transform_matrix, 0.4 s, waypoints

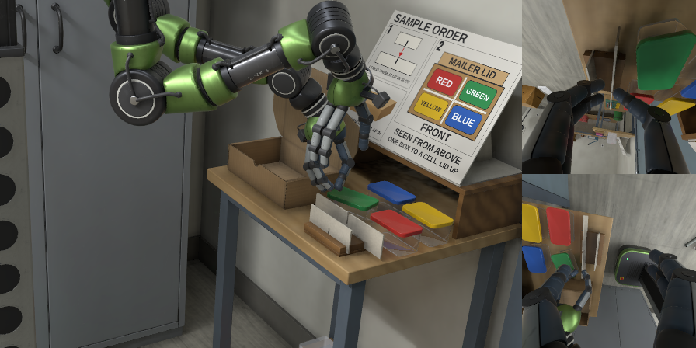R 415 -439 219, 0 0 -100, -96 -26 0, 111, tips 0 -65 146, 12 63 147, -12 63 147. L 490 -327 96, -11 -50 -86, 99 -5 -9, 12, tips 0 14 145, 12 -14 146, -12 -14 146. Base. Camera -434 -1483 706, 50 78 -38, 85 -52 7
right matrix: 0.264 -0.964 -0.003 0.415 -0.964 -0.264 0.001 -0.439 -0.002 0.003 -1.000 0.219; gripper: 0.111; thumb: 0.000 -0.065 0.146; index: 0.012 0.063 0.147; middle: -0.012 0.063 0.147
left matrix: -0.006 0.994 -0.106 0.490 0.865 -0.049 -0.499 -0.327 -0.501 -0.095 -0.860 0.096; gripper: 0.012; thumb: 0.000 0.014 0.145; index: 0.012 -0.014 0.146; middle: -0.012 -0.014 0.146
base: 0.000 0.000 0.000

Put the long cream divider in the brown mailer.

right matrix: 0.264 -0.964 -0.003 0.415 -0.964 -0.264 0.002 -0.439 -0.002 0.002 -1.000 0.219; gripper: 0.079; thumb: 0.000 -0.047 0.146; index: 0.012 0.045 0.147; middle: -0.012 0.046 0.147
left matrix: -0.011 0.995 -0.097 0.489 0.869 -0.039 -0.494 -0.326 -0.495 -0.090 -0.864 0.056; thumb: 0.000 0.015 0.145
